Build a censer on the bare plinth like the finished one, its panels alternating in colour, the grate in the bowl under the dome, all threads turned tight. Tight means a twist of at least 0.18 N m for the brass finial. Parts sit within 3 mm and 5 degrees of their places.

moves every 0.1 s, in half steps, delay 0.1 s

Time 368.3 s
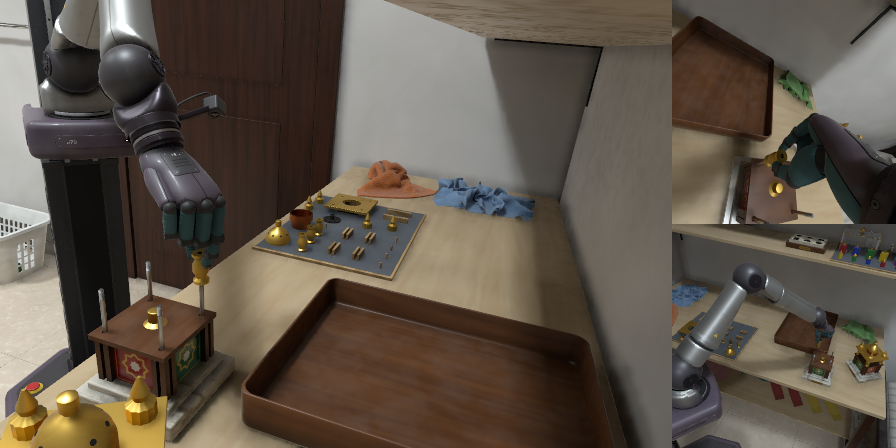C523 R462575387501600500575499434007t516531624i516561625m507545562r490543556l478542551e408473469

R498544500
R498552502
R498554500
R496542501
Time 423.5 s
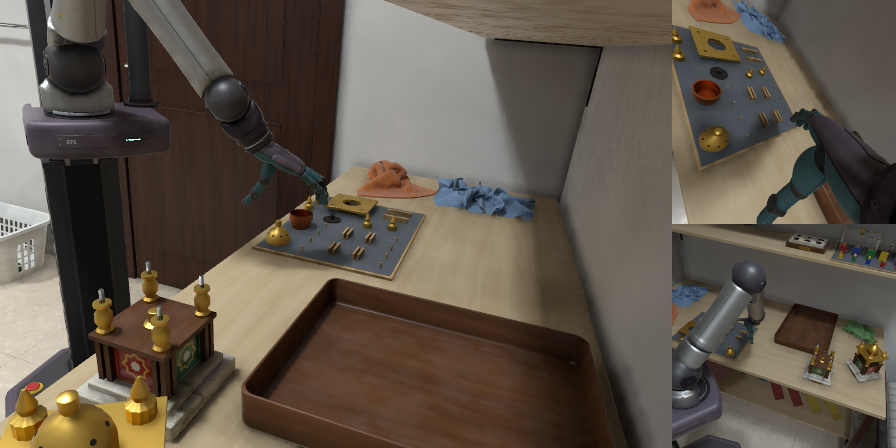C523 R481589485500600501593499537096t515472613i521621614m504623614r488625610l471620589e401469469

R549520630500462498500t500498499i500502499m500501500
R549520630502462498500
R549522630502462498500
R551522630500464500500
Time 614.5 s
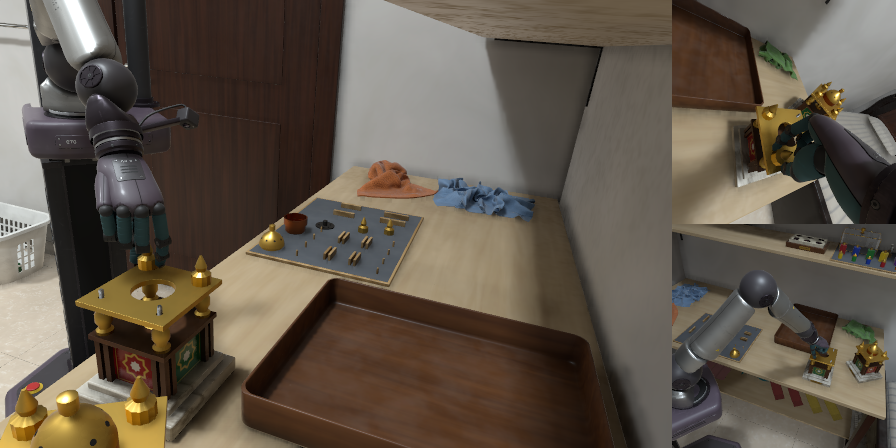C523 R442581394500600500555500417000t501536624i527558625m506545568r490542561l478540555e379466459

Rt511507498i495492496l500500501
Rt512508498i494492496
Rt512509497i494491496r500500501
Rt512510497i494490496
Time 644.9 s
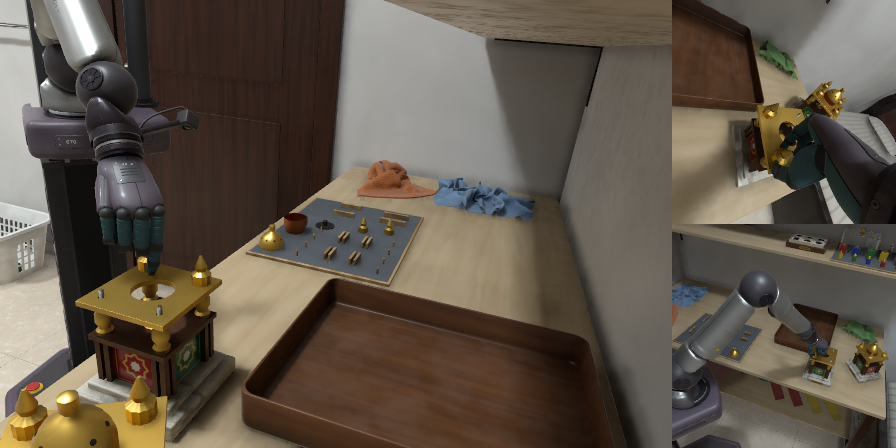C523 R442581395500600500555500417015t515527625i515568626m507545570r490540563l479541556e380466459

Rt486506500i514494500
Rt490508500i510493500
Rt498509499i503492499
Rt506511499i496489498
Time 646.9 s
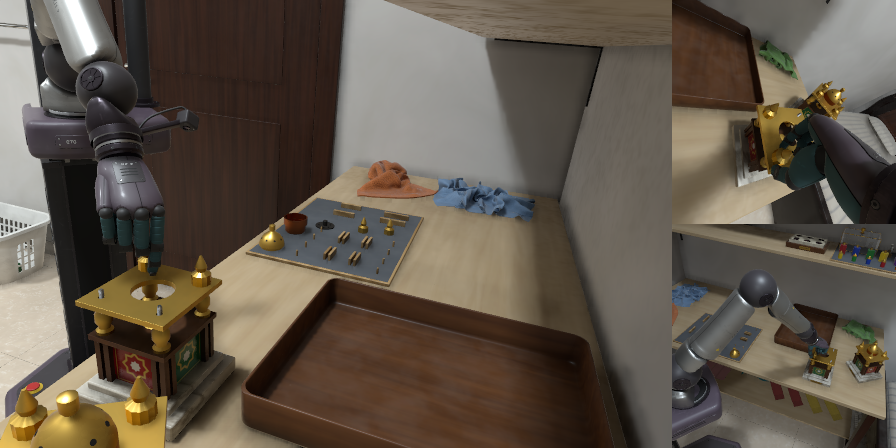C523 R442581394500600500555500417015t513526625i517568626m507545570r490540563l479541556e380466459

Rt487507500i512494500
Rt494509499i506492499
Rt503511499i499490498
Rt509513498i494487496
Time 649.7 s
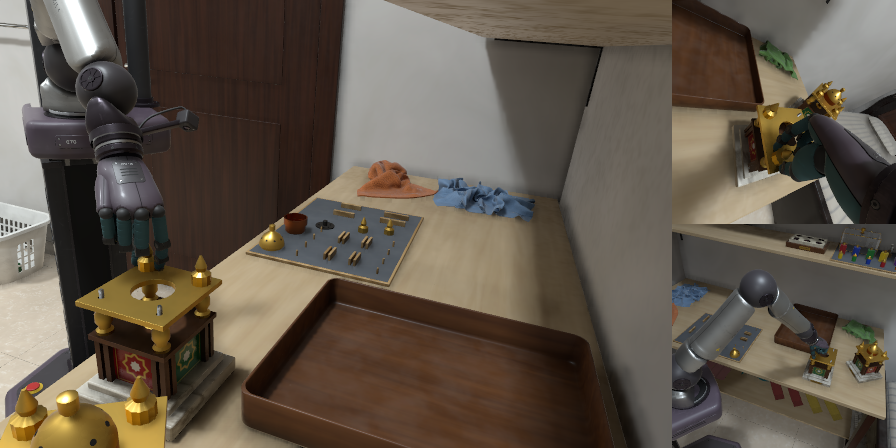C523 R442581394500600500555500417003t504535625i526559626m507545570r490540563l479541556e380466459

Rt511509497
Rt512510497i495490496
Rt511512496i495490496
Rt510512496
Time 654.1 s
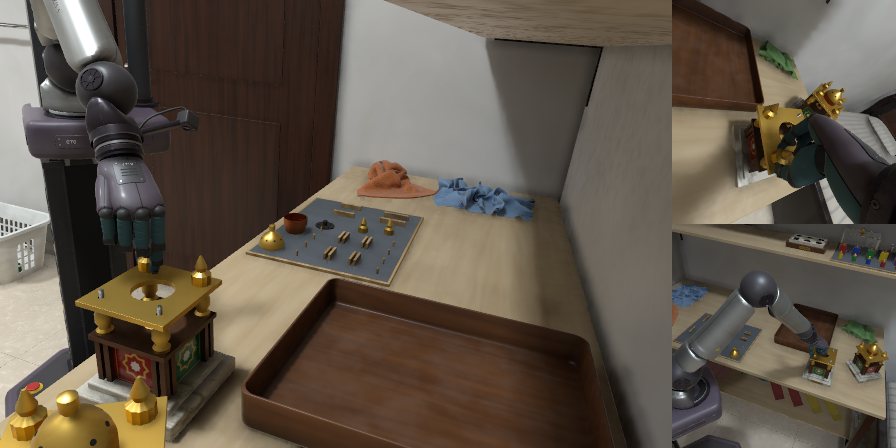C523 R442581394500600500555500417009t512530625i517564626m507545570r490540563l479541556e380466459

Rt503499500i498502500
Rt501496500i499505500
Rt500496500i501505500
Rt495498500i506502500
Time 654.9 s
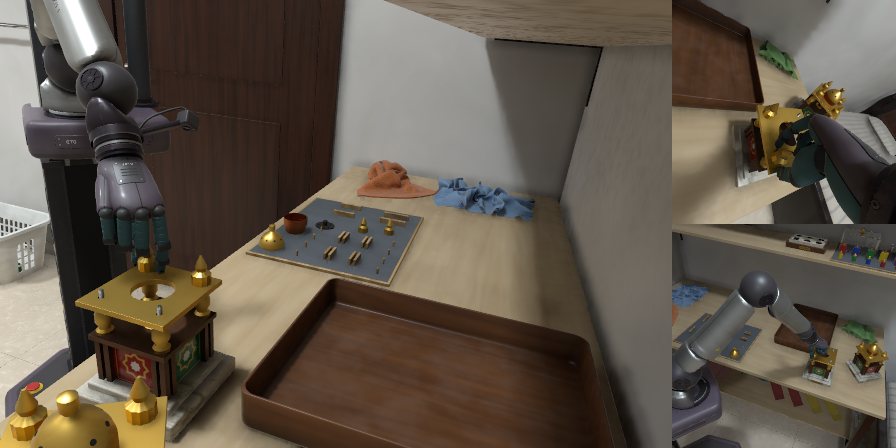C523 R442581394500600500555500417011t502529625i528565626m507545570r490540563l479541556e380466459

Rt506512499i496489498
Rt510513498i493487496
Rt511508499i494491497
Rt511508499
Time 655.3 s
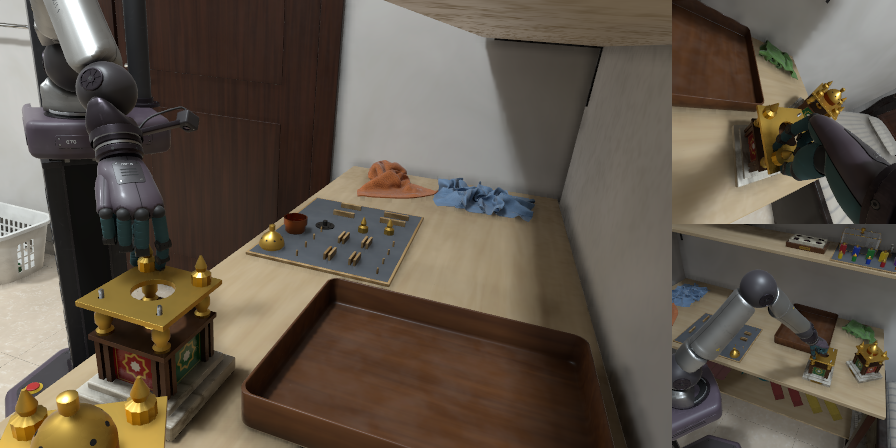C523 R442581394500600500555500417002t502535625i527559626m507545570r490540563l479541556e380466459

Rt511508499
Rt512509498i495491497
Rt512509497i494491496
Rt513510497i494491496
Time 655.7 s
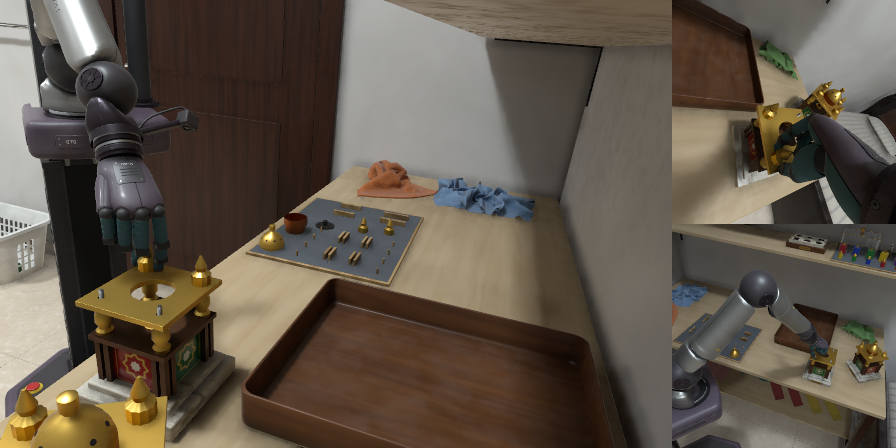C523 R442581394500600500555500417005t504533625i524561626m507545570r490540563l479541556e380466459

Rt513511496i495490496
Rt512513496i496489496
hold
Rt504500500i497501500
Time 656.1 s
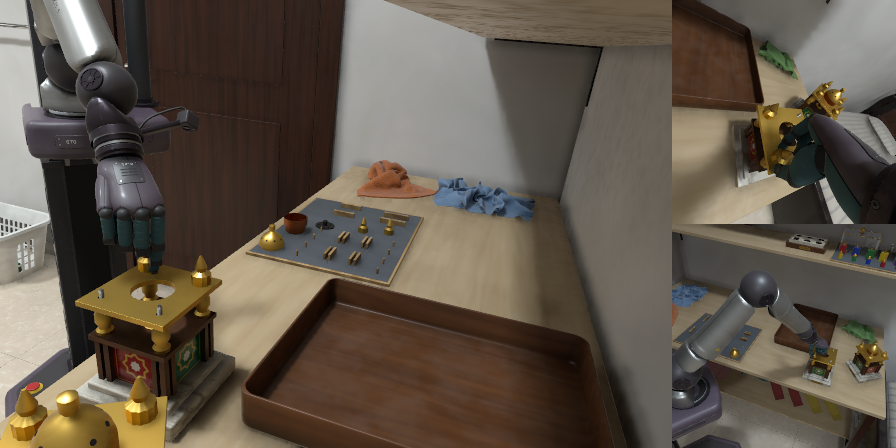C523 R442581394500600500555500417010t513530625i517564626m507545570r490540563l479541556e380466459

Rt502497500i498504500
Rt501496500i499504500
Rt497497500i503503500
Rt491500500i509500500
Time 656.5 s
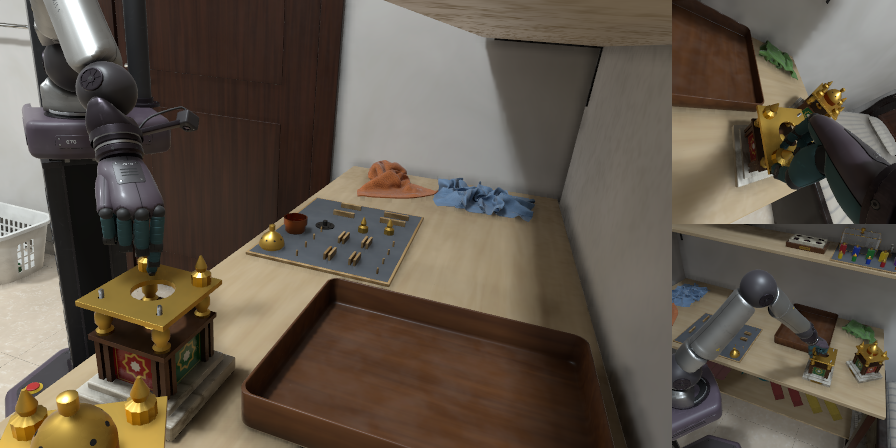C523 R442581394500600500555500417014t515527625i515568626m507545570r490540563l479541556e380466459

Rt486505500i513496500
Rt487507500i513493500
Rt494509499i506492499
Rt503511499i499490498
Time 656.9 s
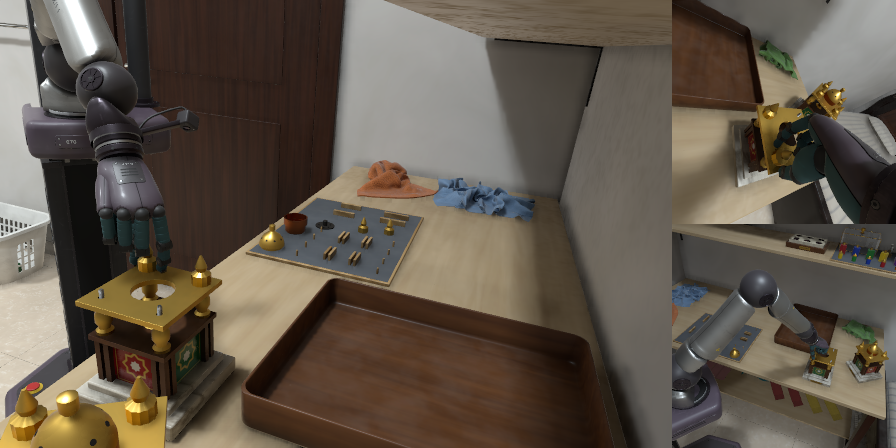C523 R442581394500600500555500417008t500531625i530563626m507545570r490540563l479541556e380466459

Rt509513498i494488497
Rt512509499i494490497
Rt511508499i495491498
Ri495492497
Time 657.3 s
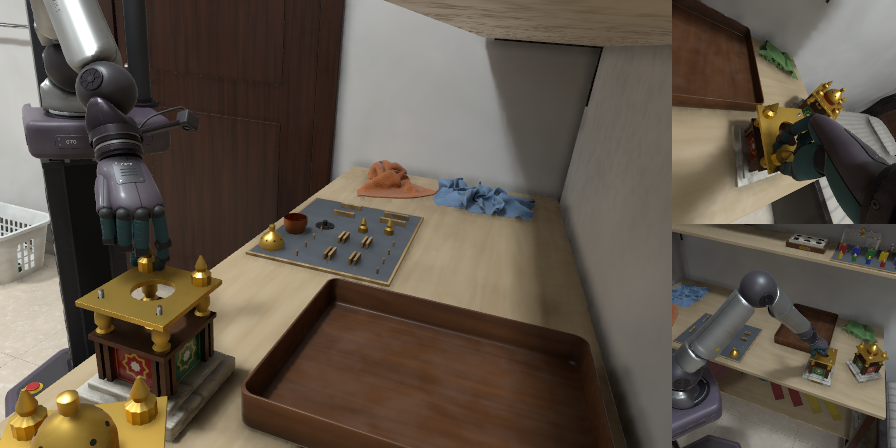C523 R442581394500600500555500417002t503535625i527559626m507545570r490540563l479541556e380466459

Rt511508498i494491497
Rt512509497i494491496
Rt513510497i494491496
Ri495490496
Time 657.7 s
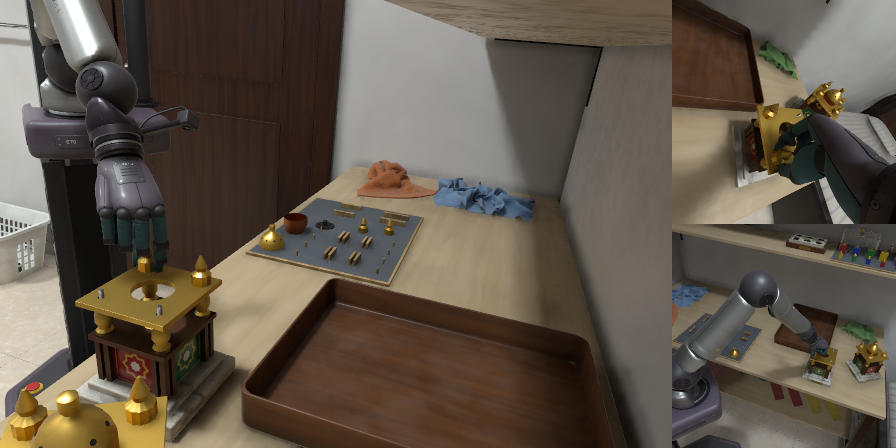C523 R442581394500600500555500417007t506532625i523562626m507545570r490540563l479541556e380466459

Rt512512496i495489496
Ri496488496
Rt505500500i496501500
Rt503498500i498503500
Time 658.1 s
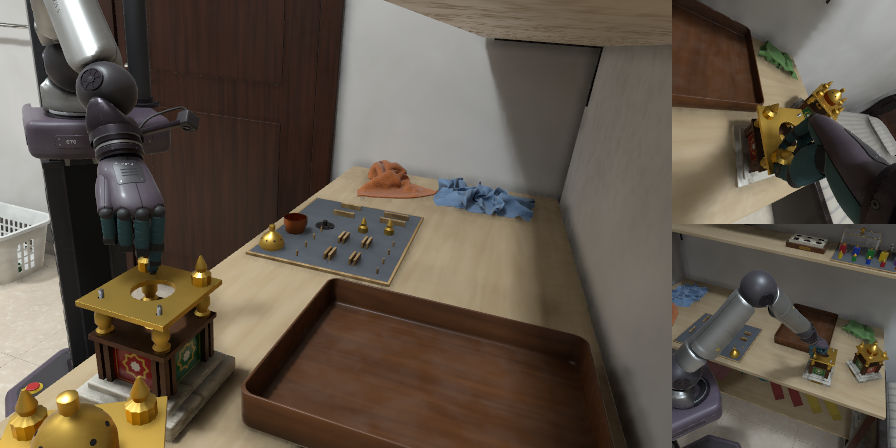C523 R442581394500600500555500417010t513529625i516564626m507545570r490540563l479541556e380466459

Rt502496500i500505500
Rt499497499i502503499
Rt493499500i507501500
Rt488503500i512497500
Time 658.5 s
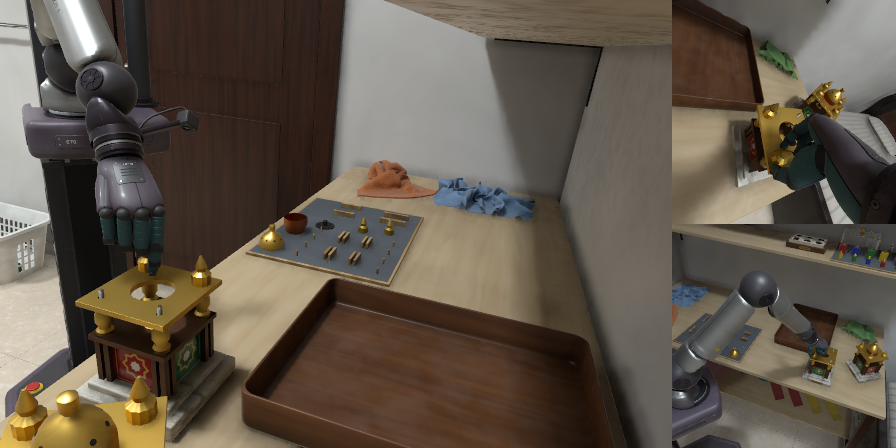C523 R442581394500600500555500417015t514526624i516568625m507545570r490540563l479541556e380466459

Rt486507500i513494500
Rt491508500i509493500
Rt499510499i501491499
Rt507512499i495488498
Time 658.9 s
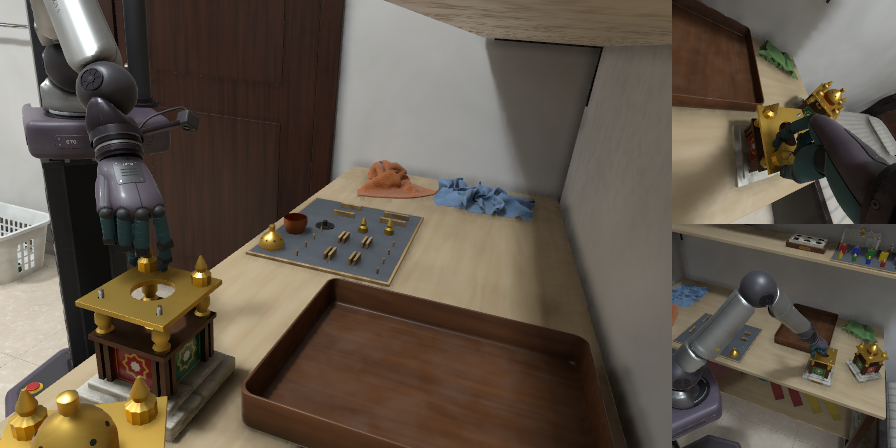C523 R442581394500600500555500417006t500532625i530562626m507545570r490540563l479541556e380466459

Rt510513498i493487496
Rt511508499i495491497
Rt511508499i495492497
Rt511508498
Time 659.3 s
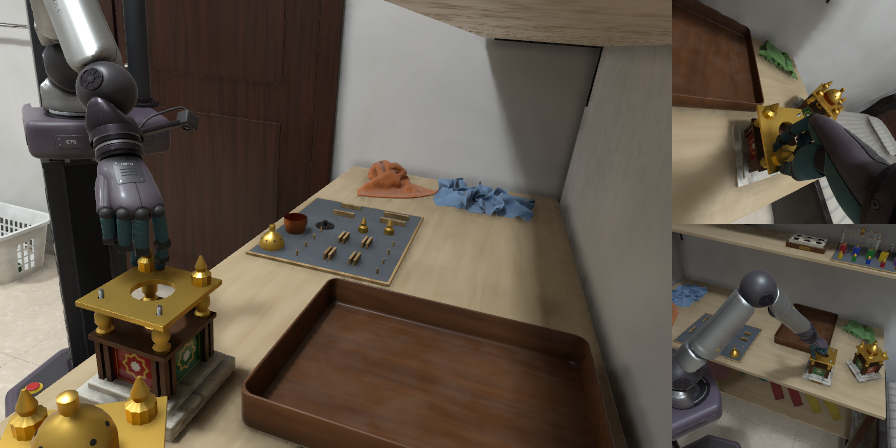C523 R442581394500600500555500417002t503535625i527559626m507545570r490540563l479541556e380466459

Rt512509498i494492497
Rt512509497i494491496
Rt513510497i494490496
Ri495489496
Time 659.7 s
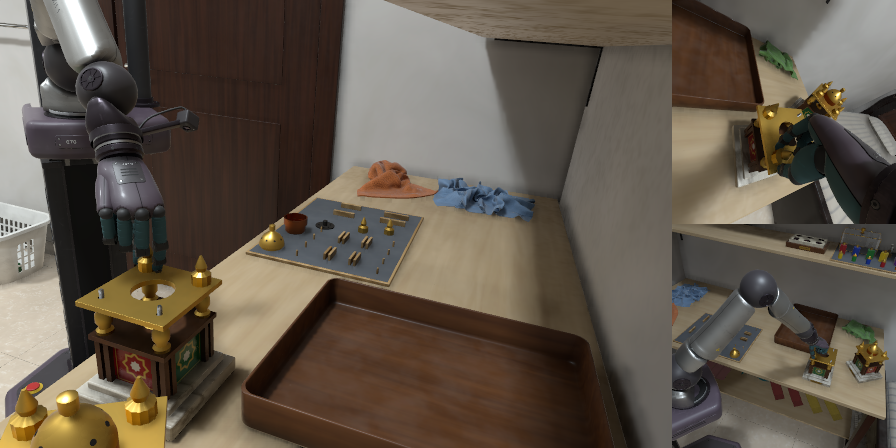C523 R442581394500600500555500417007t506532625i522562626m507545570r490540563l479541556e380466459

Rt511513496i496488496
Rt510514496
Rt504500499i497502499
Rt502497500i498505500
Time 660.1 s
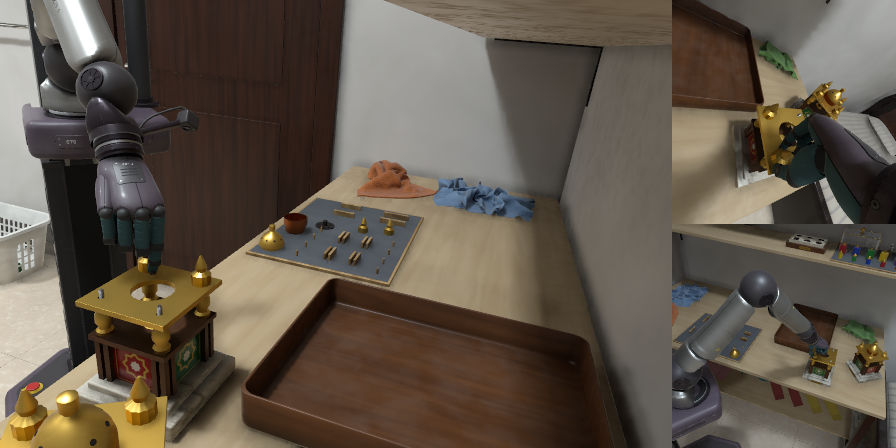C523 R442581394500600500555500417010t514530625i516564626m507545570r490540563l479541556e380466459

Rt501496500i500505500
Rt496498500i505502500
Rt489501500i510499500
Rt485505500i513495500
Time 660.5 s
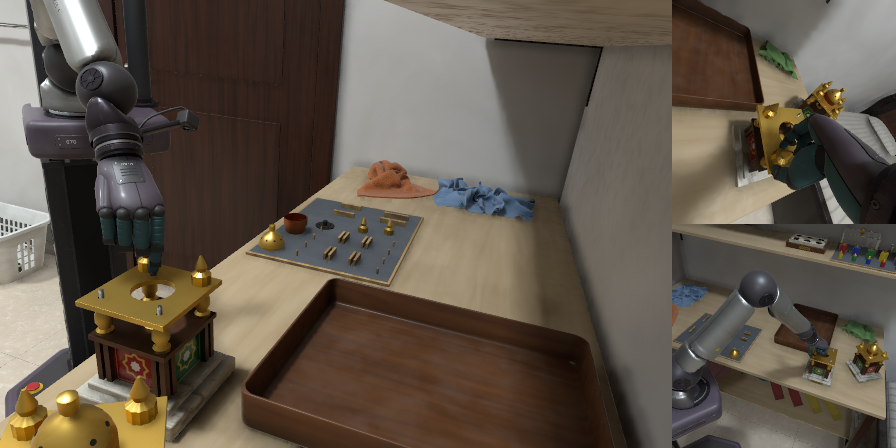C523 R442581394500600500555500417015t513526625i518568626m507545570r490540563l479541556e380466459

Rt487507500i511494500
Rt496509499i505492499
Rt505511499i497489498
Rt510513498i493487497
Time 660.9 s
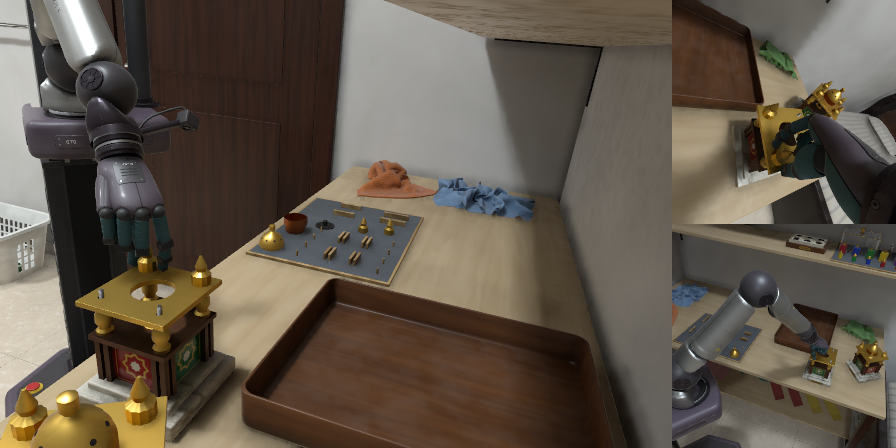C523 R442581394500600500555500417003t500534625i530560625m507545570r490540563l479541556e380466459

Rt511508499
Rt511508499i495491497
Rt512508499i496492497
Rt512508498i495492496
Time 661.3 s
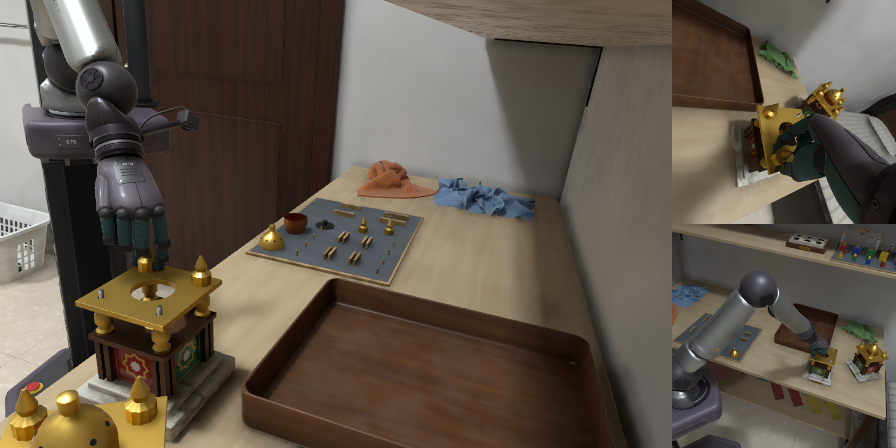C523 R442581394500600500555500417003t503534625i526559626m507545570r490540563l479541556e380466459

Rt512509497i494491496
Rt513510497i494491496
Rt513511496i495490496
Ri496489496
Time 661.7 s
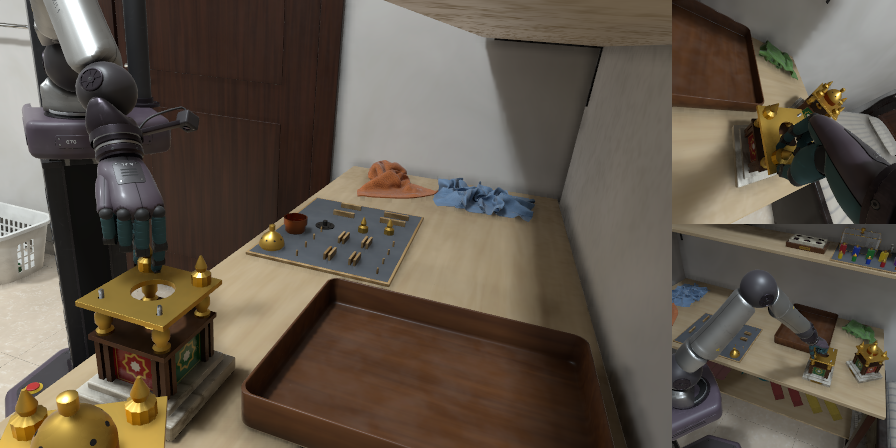C523 R442581394500600500555500417008t509531625i520563626m507545570r490540563l479541556e380466459

Rt510514496i497488496
Rt504500500i496500500
Rt503497500i498503500
Rt501496500i499505500
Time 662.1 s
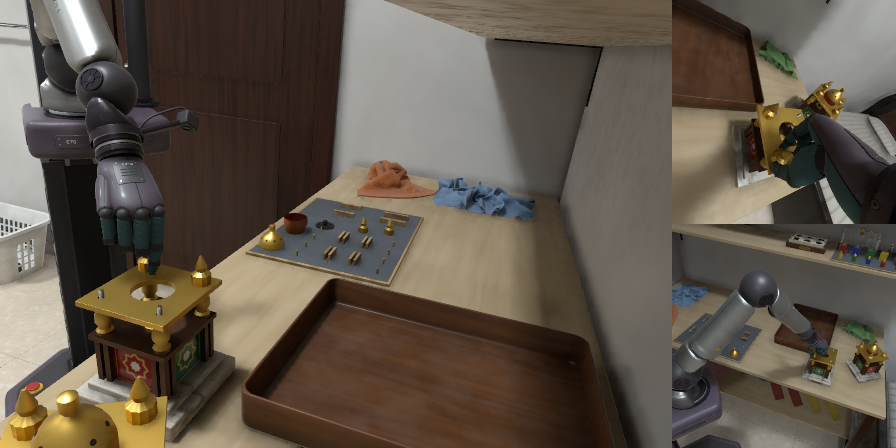C523 R442581394500600500555500417011t514529625i515565626m507545570r490540563l479541556e380466459

Rt498497500i503503500
Rt491500500i508501500
Rt487504500i513496500
Rt486507500i513494500
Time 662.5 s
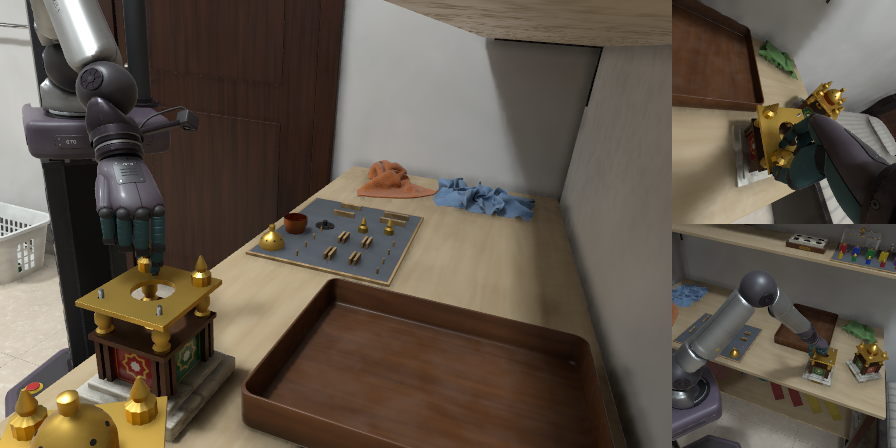C523 R442581394500600500555500417015t510526625i520568626m507545570r490540563l479541556e380466459

Rt493508499i508492499
Rt502510499i500491499
Rt508513498i494488497
Rt510512498i493488496
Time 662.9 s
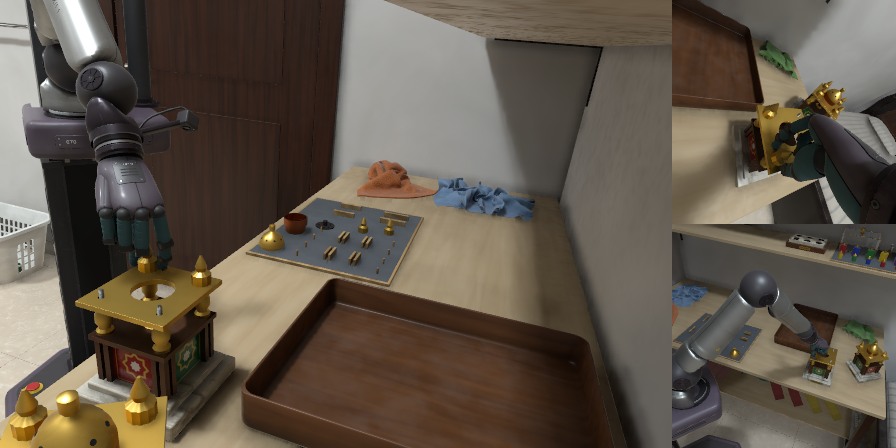C523 R442581394500600500555500417001t502535624i529559625m507545570r490540563l479541556e380466459

Rt511508499i495491497
Ri495491497
Rt512508499i495492497
Rt512509498i494491497
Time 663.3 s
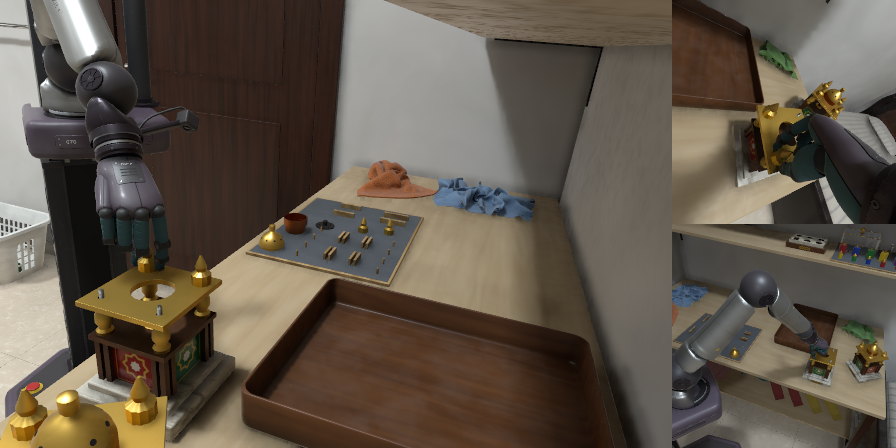C523 R442581394500600500555500417003t504534625i526560626m507545570r490540563l479541556e380466459

Rt513509497i494491496
Ri494490496
Rt513512496i495489496
Ri496488496
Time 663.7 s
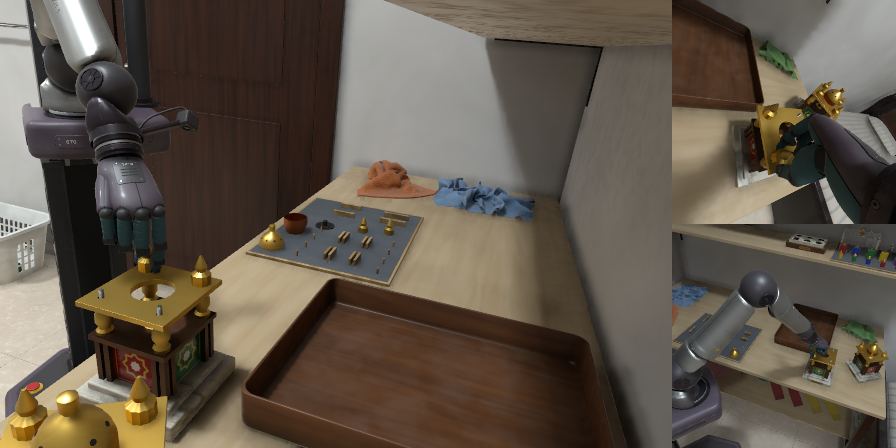C523 R442581394500600500555500417009t510530625i519563626m507545570r490540563l479541556e380466459

hold
Rt504510497i499491497
Rt502502499i500499499
Rt501496500i499505500
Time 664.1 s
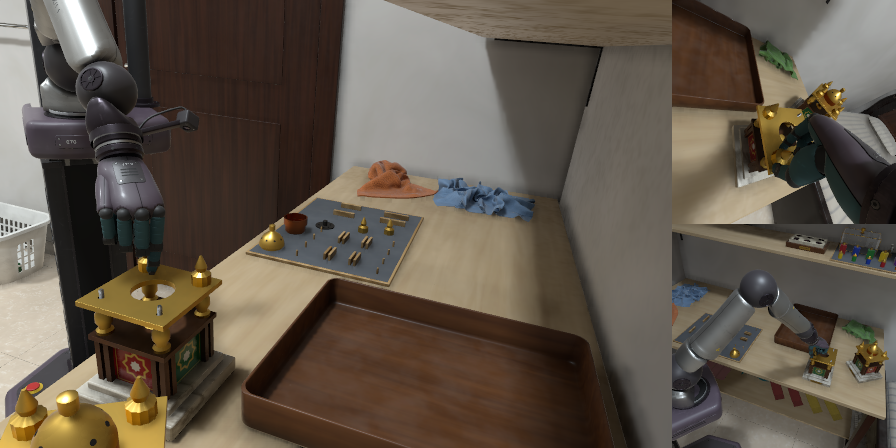C523 R442581394500600500555500417010t514529625i515564626m507545570r490540563l479541556e380466459

hold
Rt501497500
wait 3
Rm500500502r500500501
Rm499499504r500500502l500500502
hold
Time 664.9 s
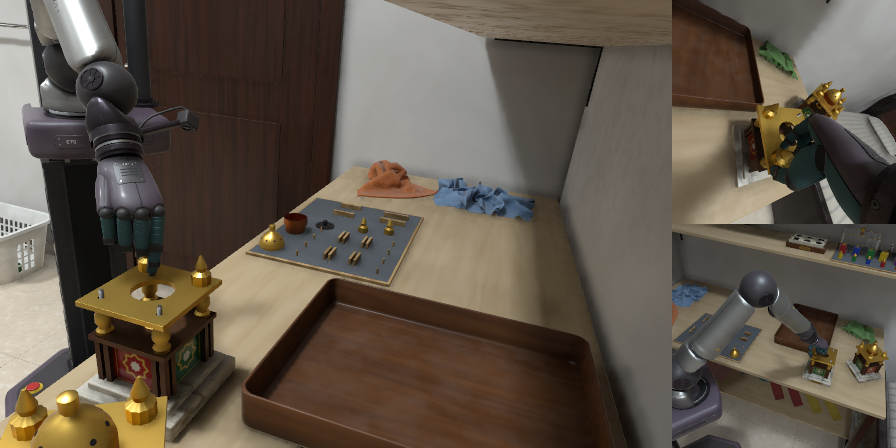C523 R442581394500600500555500417016t515525625i515569626m507545570r490540563l479541556e380466459

Rt500506500i501493500r500500502l500499503
Rm500500501
Ri501492500l500499501
Rt499502499i500496499
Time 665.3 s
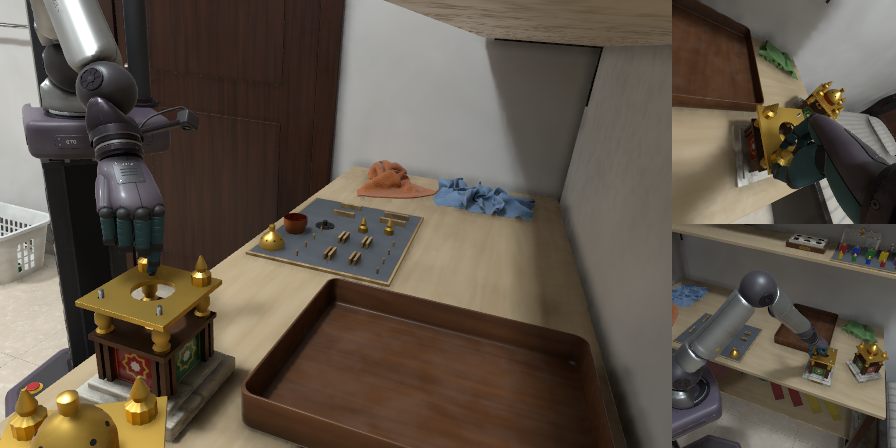C523 R442581394500600500555500417011t516529625i515565627m506544574r490540566l479540560e380466459

Rt500506498i501492497m500500499r500500499l500500499
Rt501511497i502488496m500500497r500500497l500500497
Rt501512497i502487496l501500497
Rm500500497r500500497
Rm500500497r500500497l501501498
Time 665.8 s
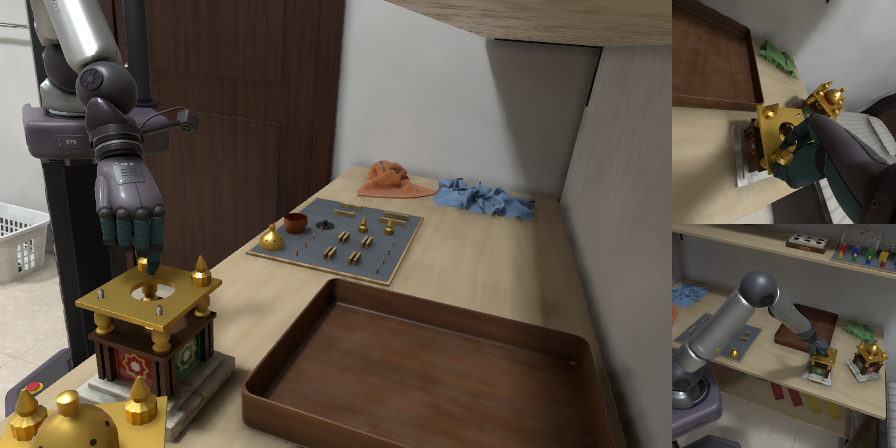C523 R442581394500600500555500416009t516530624i515564626m506544571r491540562l479539556e380466459

Rm500500497l500500498
Rm500500497r500500497l500500498
Rm500500497r500500497l500500498
hold
Rm500500497r499501498l500501498
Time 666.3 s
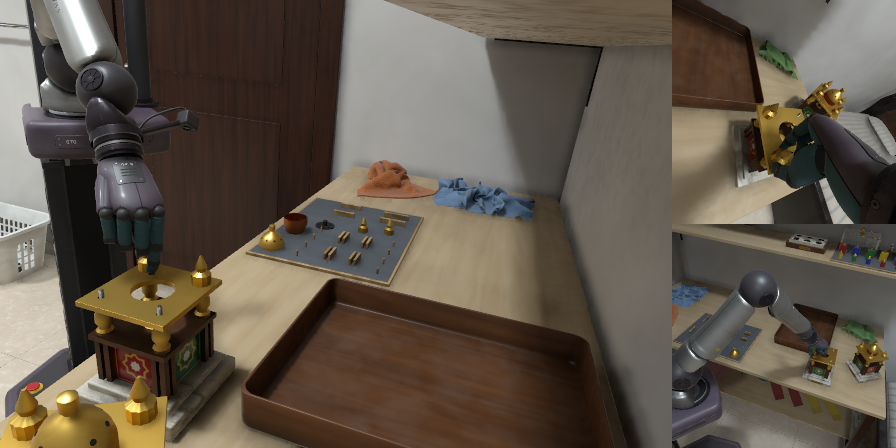C523 R442581394500600500555500417009t516530624i515564626m506544567r491540559l479540554e380466459

hold
hold
Rm500501498r500501499l500501498
hold
hold
Rr500501499
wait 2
Rt501507498i501493498m500500501r500499501l500500501
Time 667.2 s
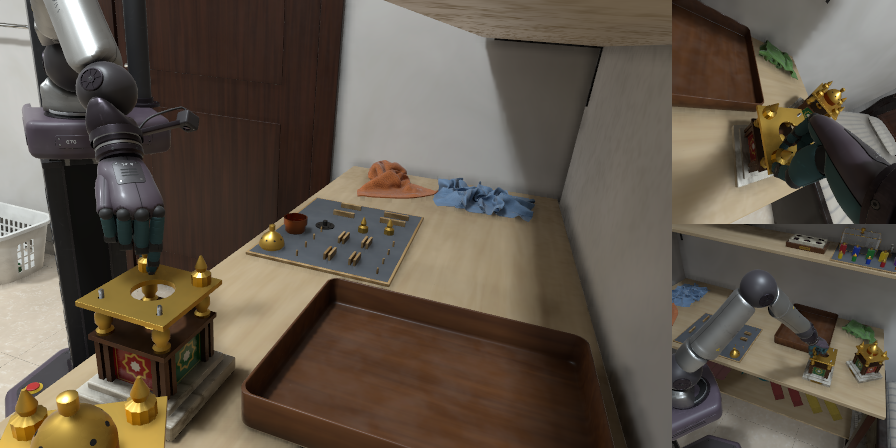C523 R442581394500600500555500417010t516530624i515564626m506545563r490542556l478542551e380466459

Rt500496500i500504500m500500502r500499502
Rt499495500i501505500m500500503r500499503l500499502
Rt494497500i506503500m500500503r500500503l501499502
Rt488501500i511499500l501499502
Rt485506500i513494500m500500502r500500502
Rt489508500i510493500l500500501
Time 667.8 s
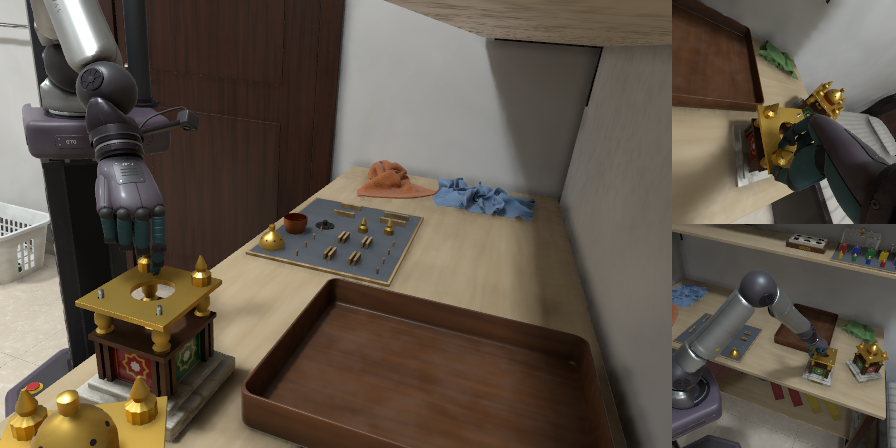C523 R442581394500600500555500417015t510526624i521568626m506545566r490541560l478541553e380466459

Rt497509500i503491499m500500502r500500502l500500501
Rt506511499i496489498l500500501
Rt510513499i493487497
Rt511508499i494491497
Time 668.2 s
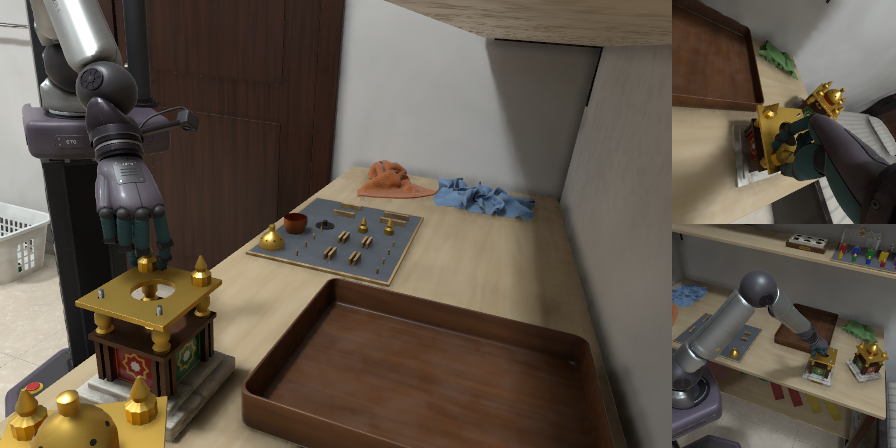C523 R442581394500600500555500417002t501535625i529558625m506545568r490541562l478540555e380466459

Rt511508499l500500501
Rt511508498i495492496
Rt512508498i495492496m500500501r500499501
Rt513509497i494491496
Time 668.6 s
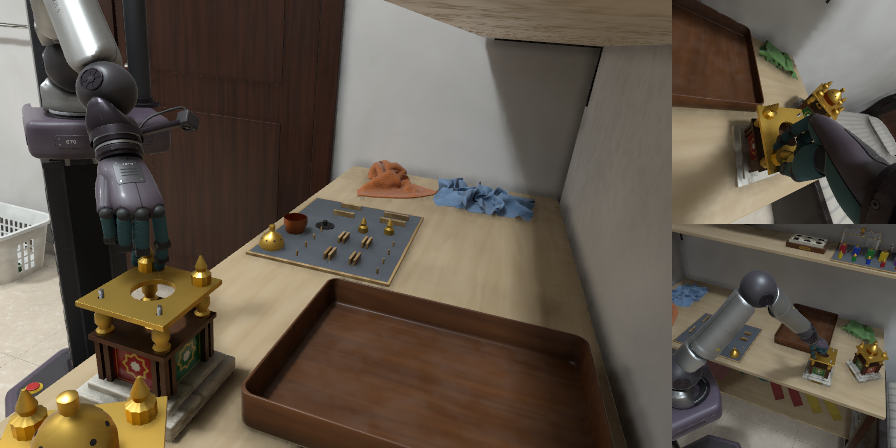C523 R442581394500600500555500417003t503534625i526559626m506545569r490541562l478540555e380466459

Rt513510497i494490497
Rt513511496i494489496
Rt512513496i495488496
hold
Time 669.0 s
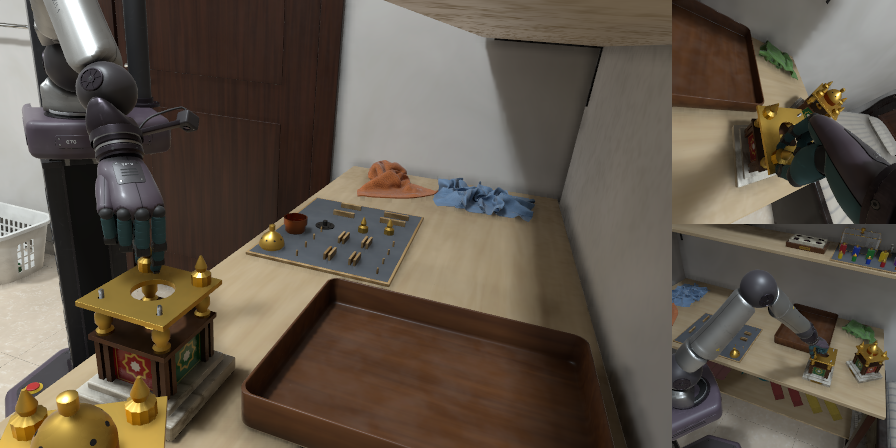C523 R442581394500600500555500417009t510530625i519563626m506545570r490540563l478540556e380466459

Rt504500500i498501500
Rt502497500i499504500
Rt501496500i499505500
Rt497497500i503503500
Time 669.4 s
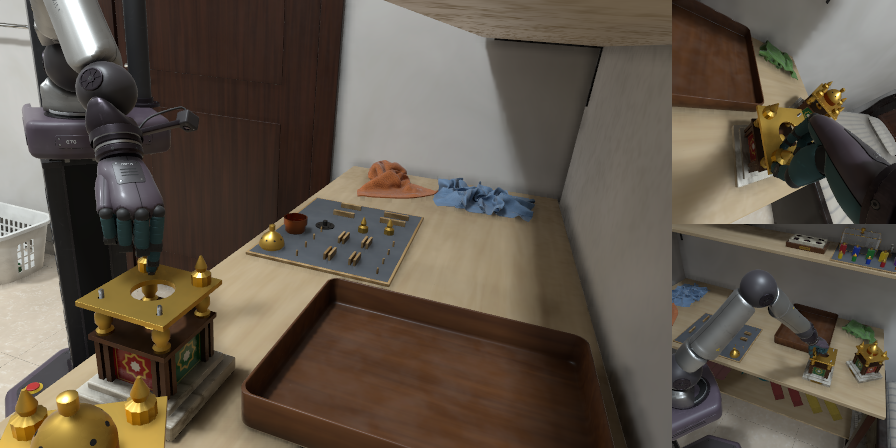C523 R442581394500600500555500417013t516528625i515566626m507545570r490540563l478540556e380466459

Rt490500500i509500500
Rt485504500i514496500
Rt485507500i513493500
Rt493508499i507492499
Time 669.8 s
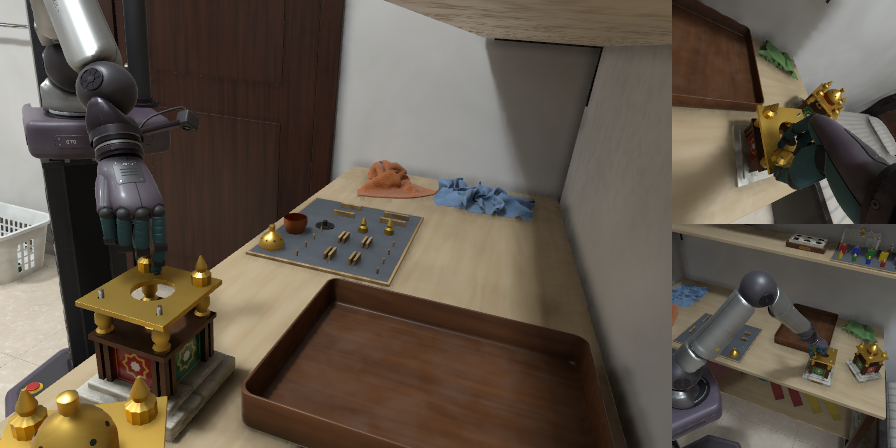C523 R442581394500600500555500417013t505528625i526566626m506545570r490540563l478540556e380466459

Rt503511499i499490498
Rt510513498i494487497
Rt512509499
Rt511508499i495491497
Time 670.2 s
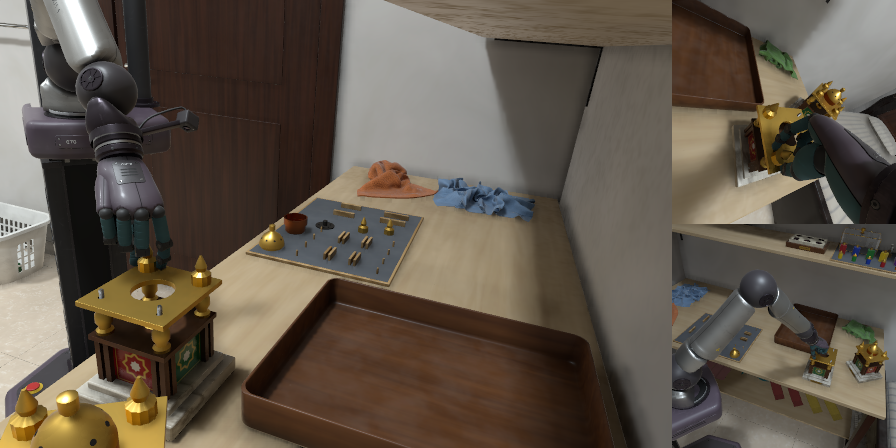C523 R442581394500600500555500417002t502535625i529558625m506545570r490540563l478540556e380466459

Rt511508499i495491497
Rt511508498i494491496
Rt512509497i493491496
Rt513510497i493491496
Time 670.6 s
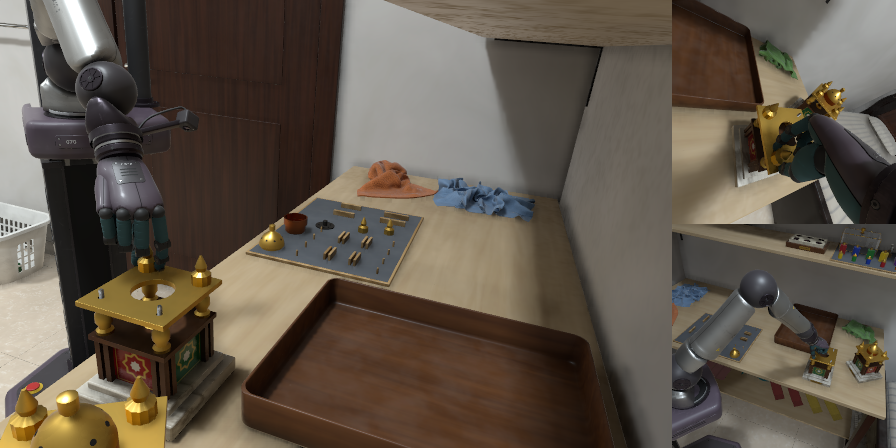C523 R442581394500600500555500417004t504533625i526560626m506545570r490540563l478540556e380466459

Rt513511497i493490496
Rt513512496i495489496
Ri497488496
Rt505500500i497500500
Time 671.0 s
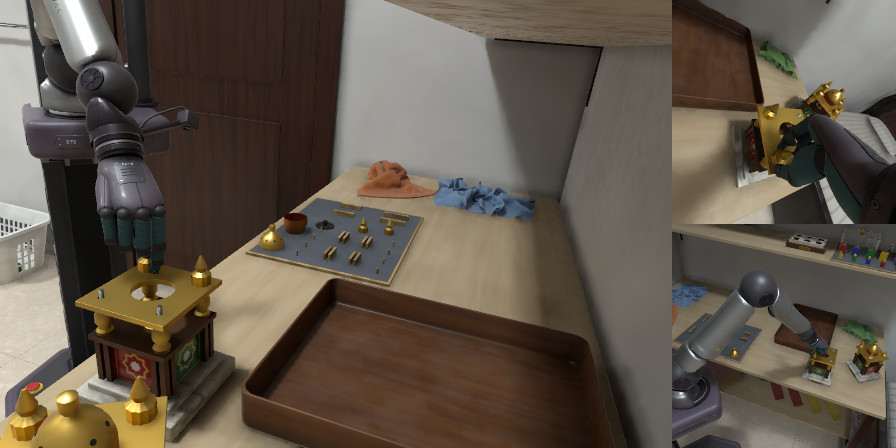C523 R443581394500600500555500417010t514530625i517564626m506545570r490540563l478540556e380466459

Rt501498500i498503500
Rt500495500i498505500
Rt498496499i500503499
Rt492498500i506501500
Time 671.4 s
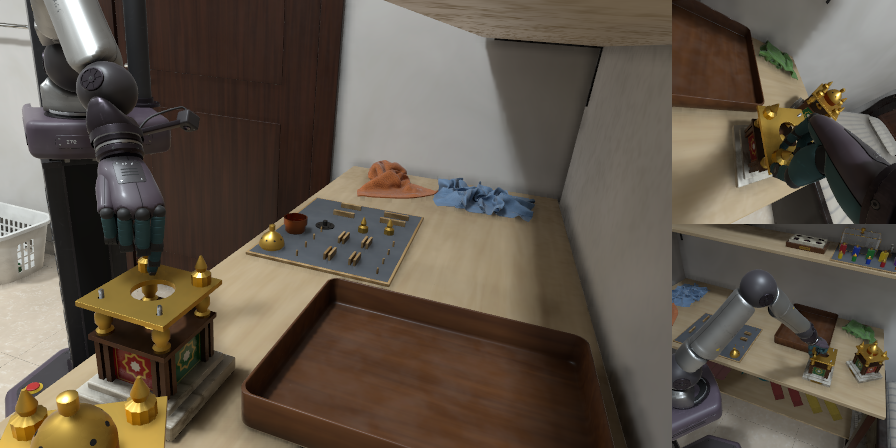C523 R442581394500600500555500417013t517528625i515567626m506545570r490540563l478540556e380466459

Rt486503500i512497500
Rt485507500i515494500
Rt490509500i510493500
Rt499510500i502491499
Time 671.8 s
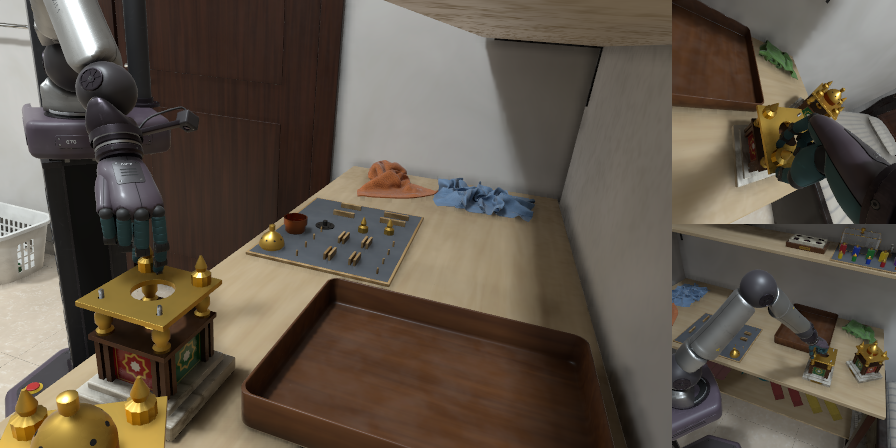C523 R442581394500600500555500417012t504528625i526565626m506545570r490540563l478540556e380466459

Rt507512499i495488498
Rt510513498i493487496
Rt511508499i495491497
Rt511508499i495492497
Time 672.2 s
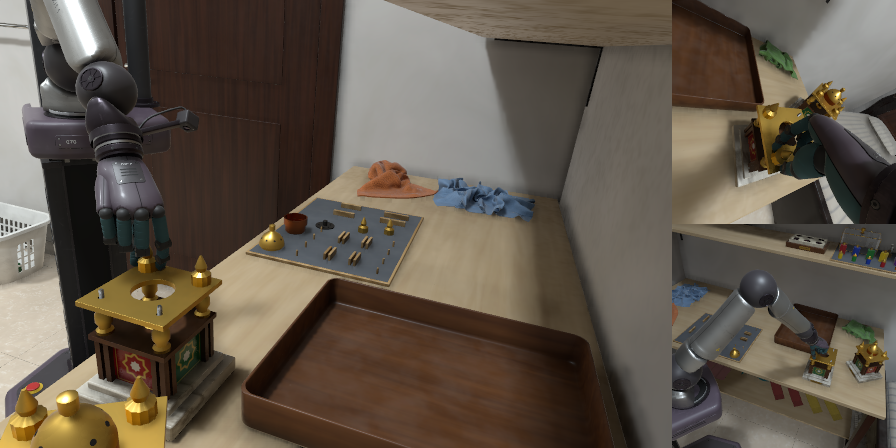C523 R442581394500600500555500417001t502535625i528558626m506545570r490540563l478540556e380466459

Rt512508498i495492496
Rt512509497i494492496
Rt512510497i493491496
Rt512511496i493490496
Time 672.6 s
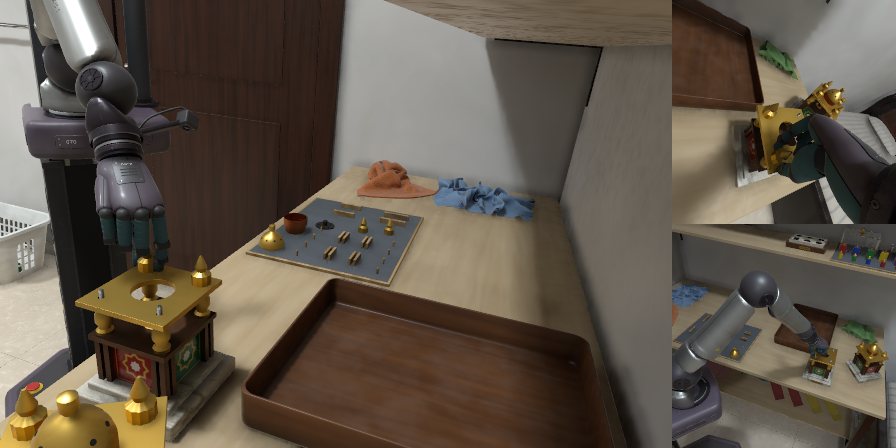C523 R442581394500600500555500417006t506532625i524561626m506545570r490540563l478540556e380466459

Rt512512496
Ri497488496
Rt509514496
Rt504499500i498502500
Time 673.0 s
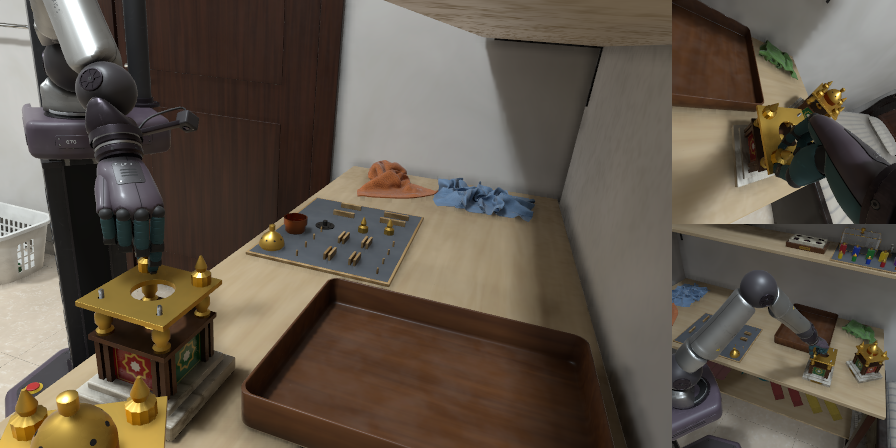C523 R442581394500600500555500417009t513530625i517563626m506545570r490540563l478540556e380466459

Rt502496500i498505500
Rt501495500
Rt496497500i504503500
Rt489501500i511499500
